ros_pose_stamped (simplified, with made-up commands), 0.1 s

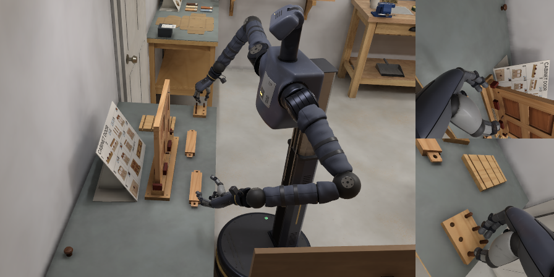R 237 -630 80, -5 -14 -99, 98 17 -8, 24, tips 15 27 125, 24 67 125, 6 67 125, -10 40 66, -21 39 59. L 433 269 213, 33 -94 4, -65 -20 74, 67, tips 15 -6 124, 24 -88 126, 6 -88 126, -10 -40 66, -22 -39 59. Base. Camera 759 1440 1268, -22 -80 -56, -97 23 5
right_pose: {position: {x: 0.2370, y: -0.6301, z: 0.0803}, orientation: {x: 0.641, y: 0.764, z: -0.069, w: 0.024}}
right_gripper: {position: 0.0244}
right_thumb: {thumb_x: 0.0151, thumb_y: 0.0272, thumb_z: 0.1248}
right_index: {index_x: 0.0239, index_y: 0.0668, index_z: 0.1253}
right_middle: {middle_x: 0.0064, middle_y: 0.0665, middle_z: 0.1255}
right_ring: {ring_x: -0.0098, ring_y: 0.0400, ring_z: 0.0659}
right_little: {little_x: -0.0213, little_y: 0.0388, little_z: 0.0592}
left_pose: {position: {x: 0.4332, y: 0.2692, z: 0.2125}, orientation: {x: 0.679, y: -0.140, z: 0.371, w: 0.618}}
left_gripper: {position: 0.0668}
left_thumb: {thumb_x: 0.0151, thumb_y: -0.0060, thumb_z: 0.1243}
left_index: {index_x: 0.0241, index_y: -0.0877, index_z: 0.1256}
left_middle: {middle_x: 0.0060, middle_y: -0.0879, middle_z: 0.1257}
left_ring: {ring_x: -0.0097, ring_y: -0.0402, ring_z: 0.0656}
left_little: {little_x: -0.0216, little_y: -0.0390, little_z: 0.0591}
base: {forward: 0.0000, left: 0.0000, turn_left: 0.000}

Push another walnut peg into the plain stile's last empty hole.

right_pose: {position: {x: 0.2254, y: -0.6464, z: 0.0752}, orientation: {x: 0.664, y: 0.747, z: -0.011, w: 0.006}}
right_thumb: {thumb_x: 0.0149, thumb_y: 0.0264, thumb_z: 0.1248}
right_index: {index_x: 0.0243, index_y: 0.0665, index_z: 0.1254}
right_middle: {middle_x: 0.0065, middle_y: 0.0667, middle_z: 0.1258}
right_ring: {ring_x: -0.0099, ring_y: 0.0402, ring_z: 0.0655}
right_little: {little_x: -0.0211, little_y: 0.0388, little_z: 0.0592}
left_pose: {position: {x: 0.4337, y: 0.2693, z: 0.2122}, orientation: {x: 0.679, y: -0.140, z: 0.371, w: 0.618}}
left_gripper: {position: 0.0669}
left_thumb: {thumb_x: 0.0151, thumb_y: -0.0059, thumb_z: 0.1243}
left_middle: {middle_x: 0.0060, middle_y: -0.0877, middle_z: 0.1257}
left_ring: {ring_x: -0.0098, ring_y: -0.0405, ring_z: 0.0655}
left_little: {little_x: -0.0210, little_y: -0.0389, little_z: 0.0582}
